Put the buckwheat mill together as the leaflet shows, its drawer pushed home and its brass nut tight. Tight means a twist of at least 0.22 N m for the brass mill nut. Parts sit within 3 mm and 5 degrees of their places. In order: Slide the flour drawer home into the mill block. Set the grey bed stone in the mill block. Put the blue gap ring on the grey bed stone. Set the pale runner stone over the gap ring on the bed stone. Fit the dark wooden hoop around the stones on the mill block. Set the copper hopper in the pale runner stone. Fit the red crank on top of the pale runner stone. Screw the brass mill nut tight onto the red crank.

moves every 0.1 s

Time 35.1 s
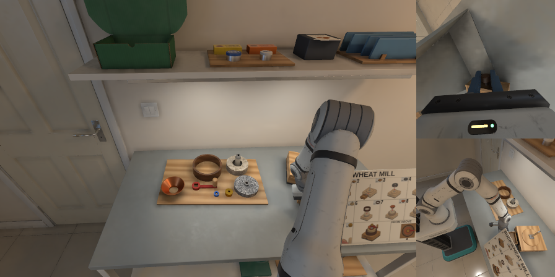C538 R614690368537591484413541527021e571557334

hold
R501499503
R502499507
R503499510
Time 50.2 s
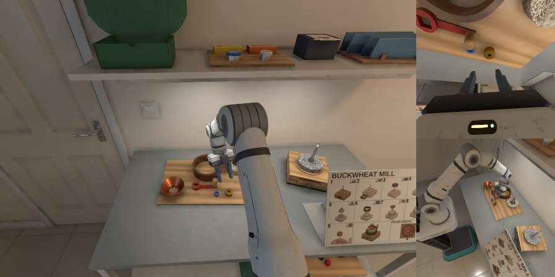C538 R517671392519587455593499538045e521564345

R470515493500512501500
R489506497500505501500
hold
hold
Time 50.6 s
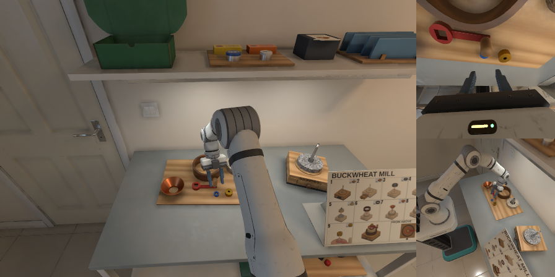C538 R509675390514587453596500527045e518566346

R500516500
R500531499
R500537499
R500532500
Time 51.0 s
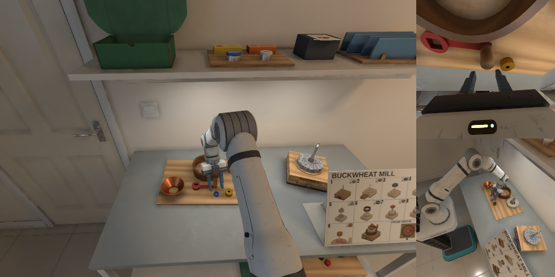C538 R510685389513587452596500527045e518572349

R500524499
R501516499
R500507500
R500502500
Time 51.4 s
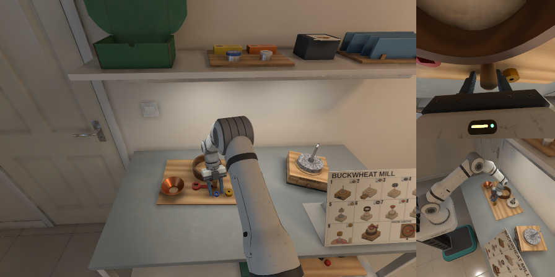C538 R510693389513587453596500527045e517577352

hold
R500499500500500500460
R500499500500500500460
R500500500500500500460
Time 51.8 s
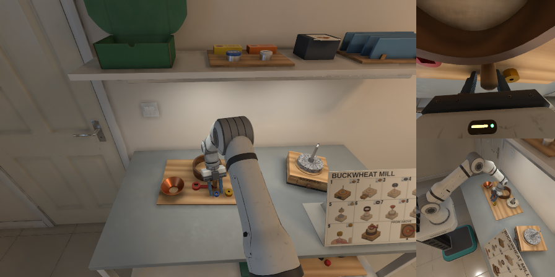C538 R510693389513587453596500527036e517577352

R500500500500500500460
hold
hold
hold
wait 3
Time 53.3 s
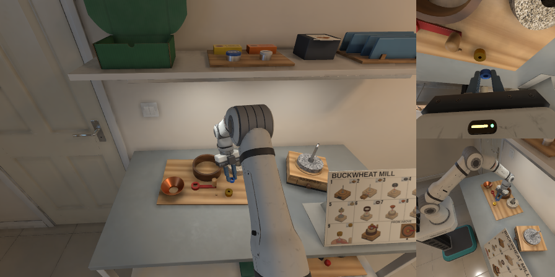C538 R530671395520587455590501543024e526565347

R549475513500488499500
R549475513500488499500
R549475514500488500500
R549475514500488500500
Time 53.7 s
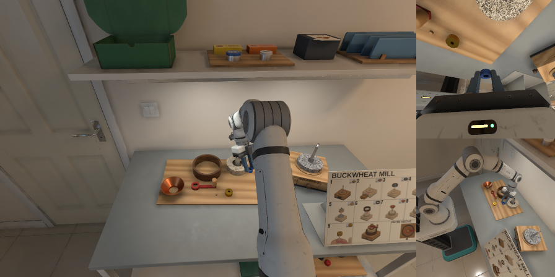C538 R550661401528587460582501558024e535561345

R549475513500488499500
R549475513500488499500
R549475514500488500500
R549475514500487500500
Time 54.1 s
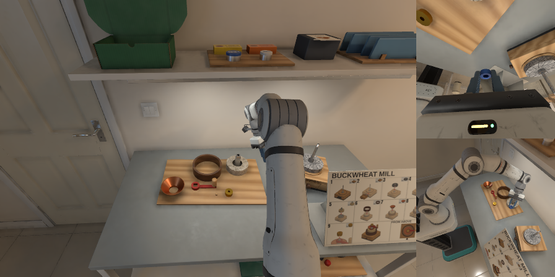C538 R571651407534587465570501571024e543559343

R549475514500487499500
R549475514500488499500
R550477514500488500500
R551480514500488500500
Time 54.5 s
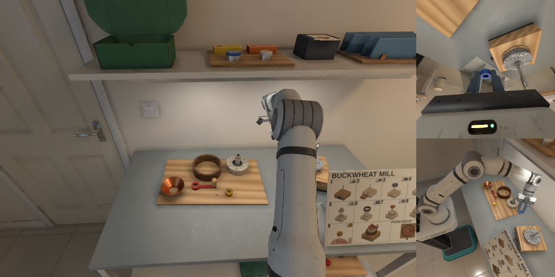C538 R592641413540587472556501583024e551560342

R552485515501488499500
R553489515501488499500
R554495516500488500500
R554501516500488500500
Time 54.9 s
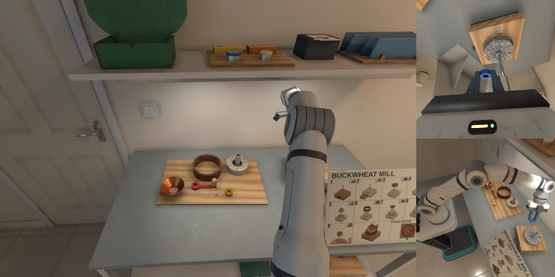C538 R614637419544587479542501591024e561565344

R554504516500487499500
R550505514501488499500
R532503509501493500500
hold
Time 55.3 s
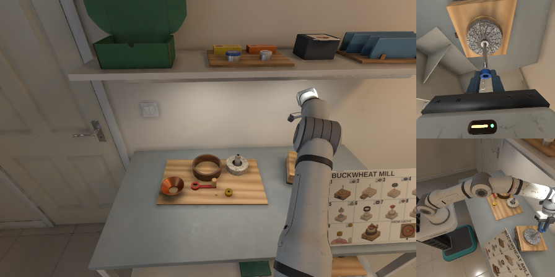C538 R631639424546587485529501596024e570574346

hold
hold
R500500500
hold
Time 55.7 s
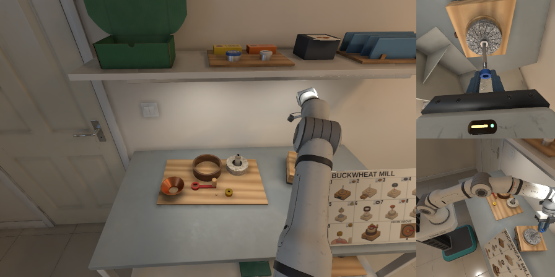C538 R631639424547587485529500596024e570574347

R500501500
R500504500
R500509500
R500513500
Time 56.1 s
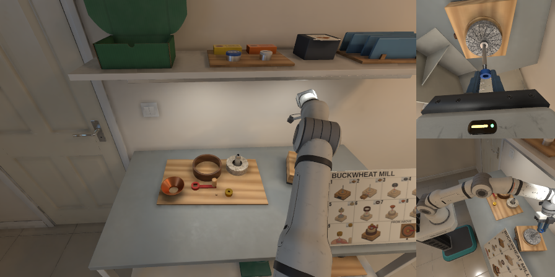C538 R631641424547587485529500596024e570575347

R500515499
R500516499
R500520500
R500525500
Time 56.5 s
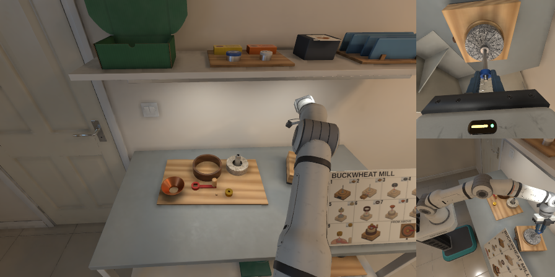C538 R631648424547587485529500596024e571577348

R501534501
R500533500
R500531500
R500526500
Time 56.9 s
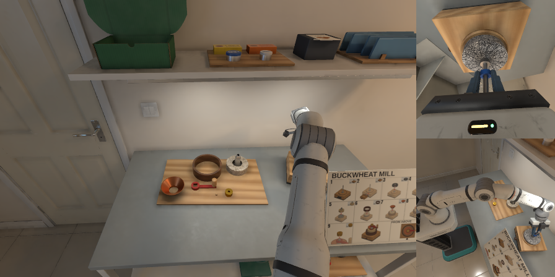C538 R631662424547587485529500596024e571582350

R500519500
R500514500
R500509500
hold
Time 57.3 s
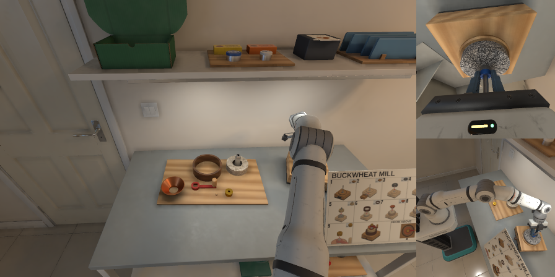C538 R631666424547587486529500596024e572584351

hold
R500502500500499501518
R500500500
hold
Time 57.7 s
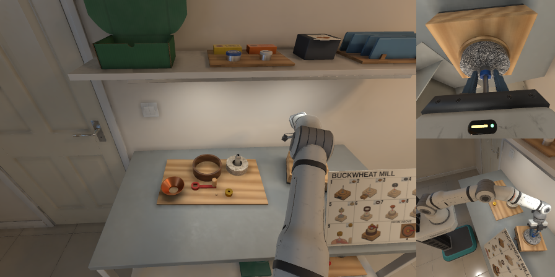C538 R631667424547587486529500596040e572584350

hold
hold
hold
R495489502
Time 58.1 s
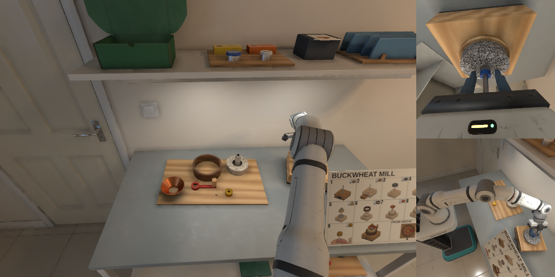C538 R631666424547587486529500596042e572584350

R487479503
R475475505500499499500
R465480506500498499503
R455490506500496500500
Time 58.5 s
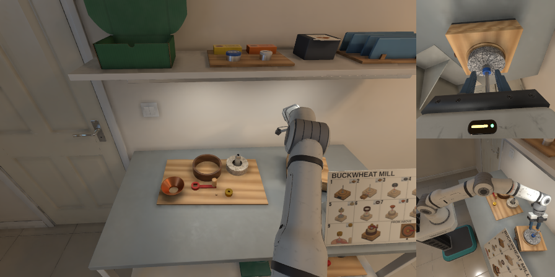C538 R619657427548587487527500596042e566578350

R449498506500495500505
R447502506499495499500
R447503506499495499506
R447504506500494499500
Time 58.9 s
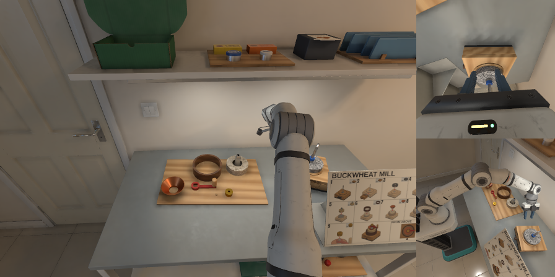C538 R597658429550586490519500598042e555572350

R447503506500494499508
R447503506500495500500
R447503506500495500500
R447504505500494500500
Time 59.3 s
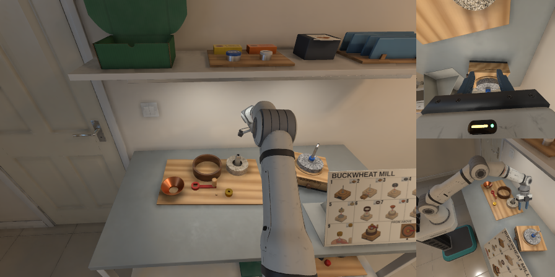C538 R575660431551586494511500599050e543570350

R447503506500494499504
R447503506500495499500
R447504506500495499500
R447503506500494500500
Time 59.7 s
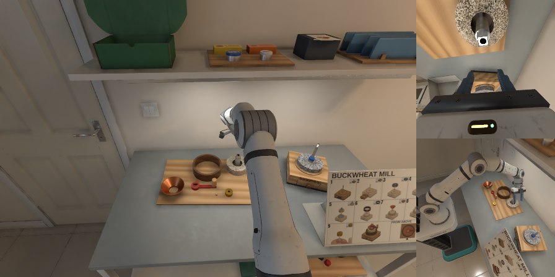C538 R552661434553585499503500600054e531571351

R450502506500494500500
R468501504
R488501501500499500503
hold
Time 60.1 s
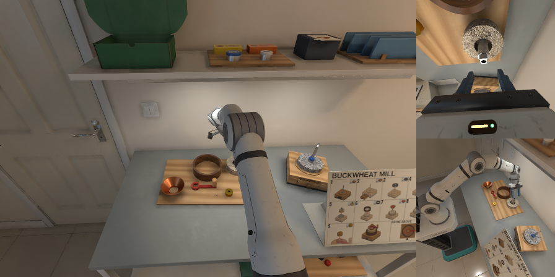C538 R541662435553585501499500600054e524573351

hold
hold
hold
hold
R501516499
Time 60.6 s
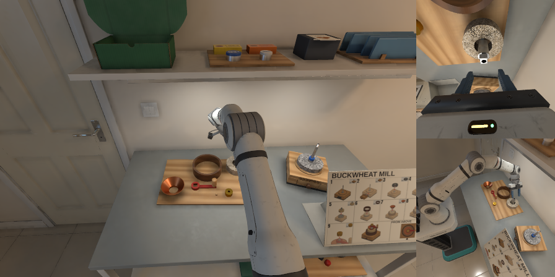C538 R541662435553585501499500600057e524573351

R501531498
R501535498
R501528500
R500522499500500500500
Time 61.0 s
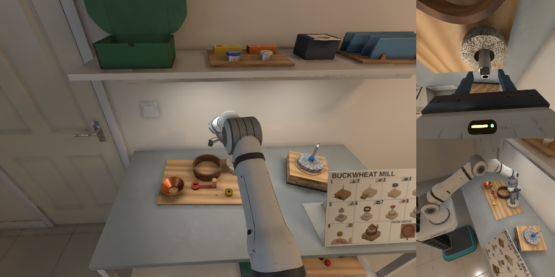C538 R542674435553585501499500600057e523578354

R500519500
R500515500
R500512500
R500507500
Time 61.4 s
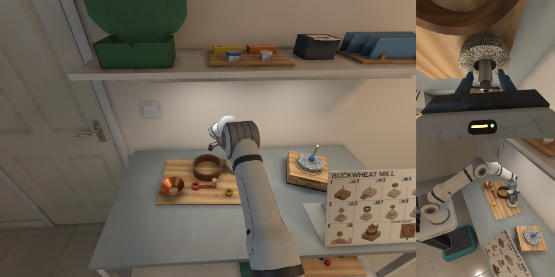C538 R542681435553585501499500600057e523583356

R500502500
hold
R500499499500500500460
R500500500500500500460
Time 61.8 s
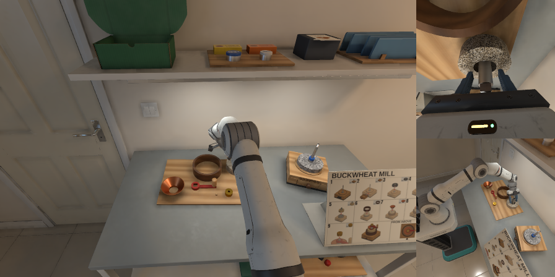C538 R542682435553585501499500600057e523583356

R500500500500500500460
R500499500500500500460
R500499499500500500461
hold
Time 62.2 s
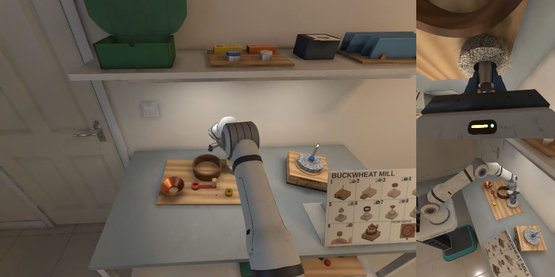C538 R542682435553585501499500600030e523583356

hold
hold
R500490500
R501479500
R508464501500501500500
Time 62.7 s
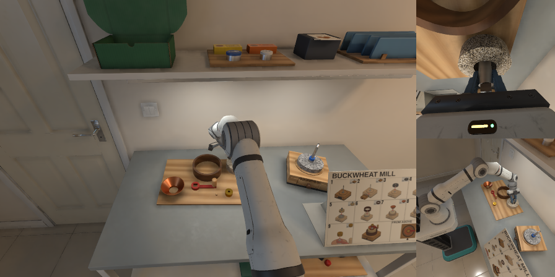C538 R542679434553585500499501600030e524581354

R516453501501502500500
R529454502501503499500
R540461503500504499500
R546467503500504500500
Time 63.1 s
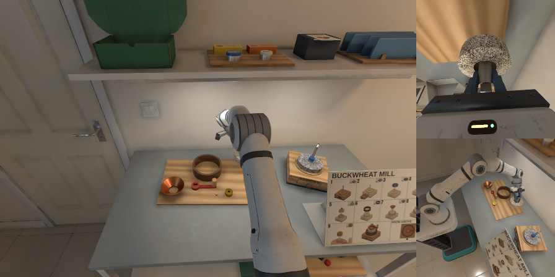C538 R553663436553585498503501600030e530574352

R546466504501504500500
R545465503501505499500
R545465503500505499500
R546466504500504500500
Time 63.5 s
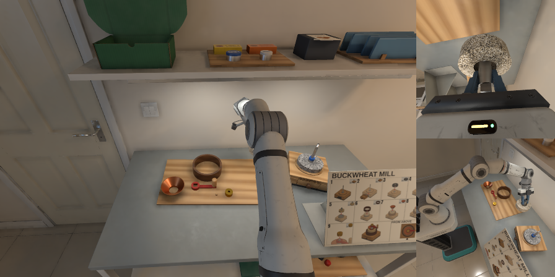C538 R572650437553585495509500600030e540572351

R546466503500504500500
R545466502500505499500
R545466503501505499500
R545467504501504499500
